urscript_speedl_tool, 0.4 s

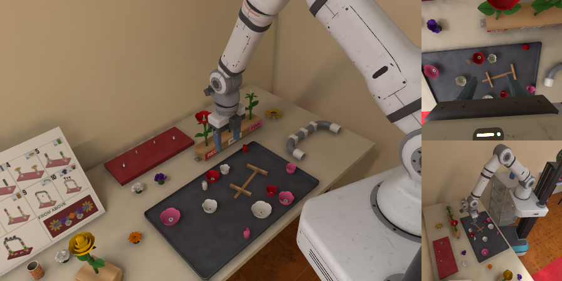R 13 671 807, -1 100 1, 75 0 66, 67. Base. Camera 1553, -4 63 77, 100 6 0

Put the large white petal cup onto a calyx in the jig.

speedl(in_tool([-0.200, -0.039, 0.086, 0.00, 0.00, 0.00]), a=5)
rq_move(100)
set_base([0.000, 0.000, 0.000])
